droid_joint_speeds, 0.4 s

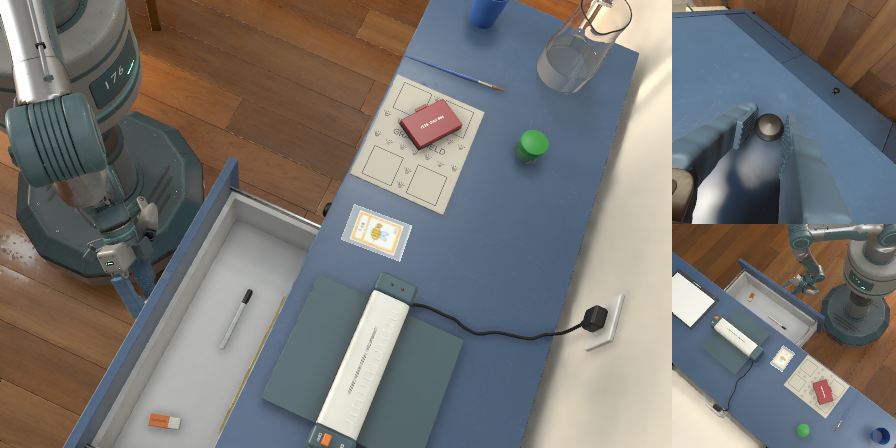R joints 46 81 120 -7 -71 -53, 400 -338 664, 61 -46 -65, 0 82 -58, 33. Torso joints 238. Camera 733 -576 1996, -5 38 -92, 91 40 12

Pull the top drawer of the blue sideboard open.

[0.49, 0.10, 0.22, -0.36, -0.27, -0.28, 0.80, 0.000]
